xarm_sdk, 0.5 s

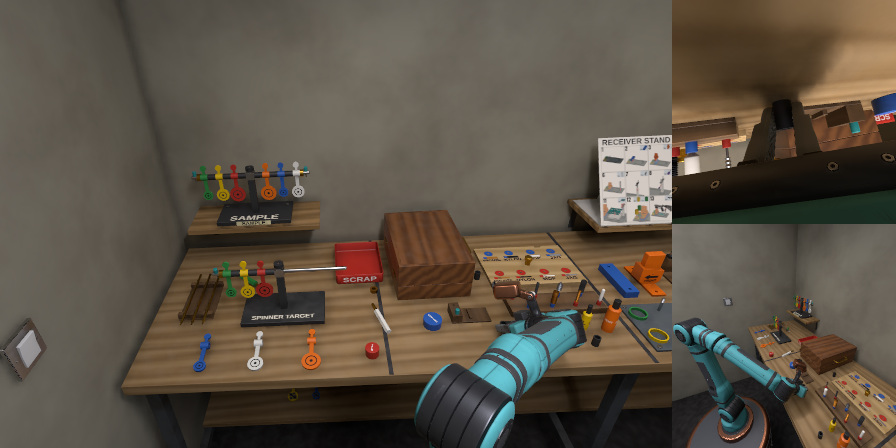R 328 -405 20, 76 -8 -64, 11 99 0, 19. Base. Camera -215 454 939, 74 -42 -52, -51 -86 -4
arm.set_servo_cartesian([328.4, -405.0, 19.8, 179.8, 49.9, 173.7])
arm.set_gripper_position(145)
base.move(0.0, 0.0, 0.0)

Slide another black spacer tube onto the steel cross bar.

arm.set_servo_cartesian([356.3, -376.5, 61.6, 167.3, 52.9, 163.2])
arm.set_gripper_position(0)
base.move(0.1, 0.1, 0.0)
